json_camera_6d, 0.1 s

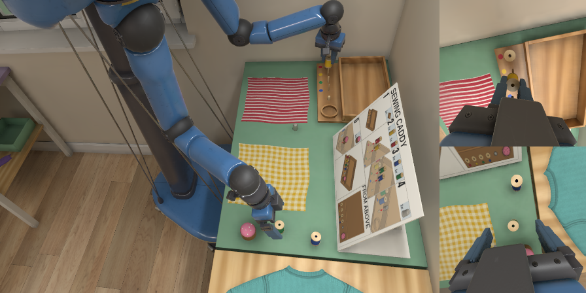R 167 210 1007, 47 57 67, -15 81 -57, 94. L 422 -340 1343, 22 48 85, 86 32 -40, 26. Base. Camera 1026, -15 -59 -79
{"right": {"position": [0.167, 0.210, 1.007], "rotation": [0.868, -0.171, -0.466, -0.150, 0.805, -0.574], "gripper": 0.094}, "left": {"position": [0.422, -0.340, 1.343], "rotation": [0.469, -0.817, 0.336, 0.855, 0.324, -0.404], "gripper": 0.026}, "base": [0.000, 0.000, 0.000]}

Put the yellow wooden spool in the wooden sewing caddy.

{"right": {"position": [0.167, 0.210, 1.007], "rotation": [0.868, -0.171, -0.466, -0.150, 0.805, -0.574], "gripper": 0.094}, "left": {"position": [0.425, -0.340, 1.352], "rotation": [0.468, -0.819, 0.332, 0.855, 0.325, -0.405], "gripper": 0.018}, "base": [0.000, 0.000, 0.000]}
